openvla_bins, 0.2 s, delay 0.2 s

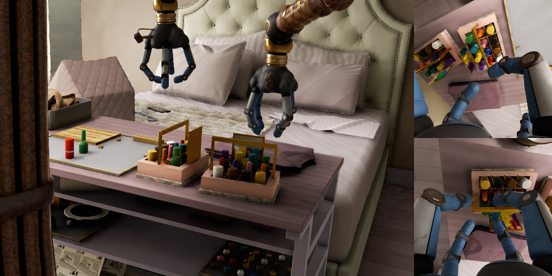R 176 -29 1447, -7 96 28, -49 -28 83, 59, tips 0 -39 178, 38 0 178, 0 39 178, -38 1 178. L -118 -170 1569, 2 97 26, -100 2 0, 30, tips 0 25 163, 146 0 157, -1 -25 163, -145 0 158. Base. Camera 553, 6 -96 -26

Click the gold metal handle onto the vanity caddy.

139 131 103 128 128 128 79 128 128 128 128 128 128 128 128 128 128 128 128 128 128 128 128 128 128 39 128 128 128 128 128 128 128 128 128 128 128 128 128 128 128
